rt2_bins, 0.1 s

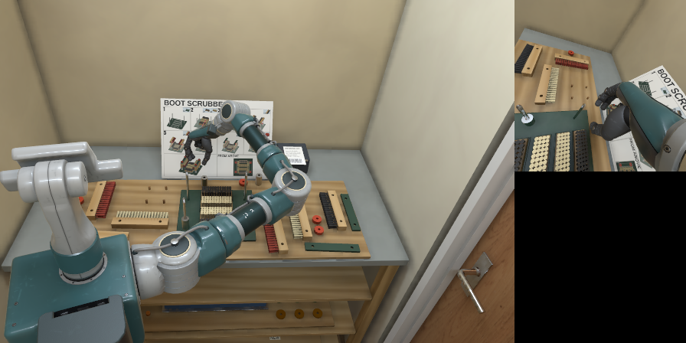R 549 -335 196, -10 14 -99, 74 68 2, 33, tips 15 23 124, 23 71 125, 6 71 125, -10 40 66, -21 39 60. Base. Camera -437 -106 996, 70 -32 -64, -36 -93 7

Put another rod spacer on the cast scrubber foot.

0 139 122 112 122 125 111 166 128 128 128 128 128 128 128 128 128 128 128 128 128 128 128 128 128 128
